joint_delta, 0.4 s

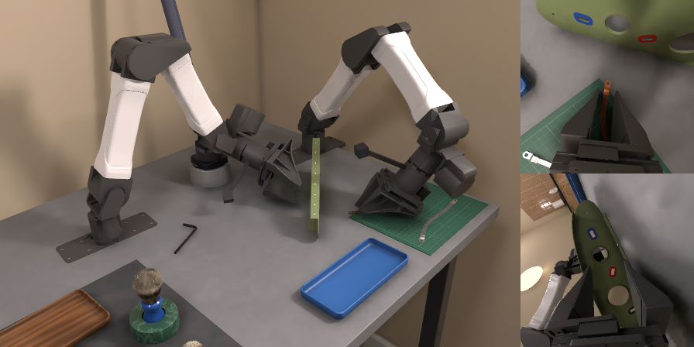R joints 86 22 135 -32 147 -48, 244 54 43, 87 39 -31, -36 6 -93, 54. L joints 9 39 89 73 64 51, 356 146 17, -38 -39 -84, -73 69 1, 26. Camera 911 -574 578, -69 55 -47, 64 77 -3

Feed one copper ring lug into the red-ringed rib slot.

R500501500500500499500 L501505501495496495496
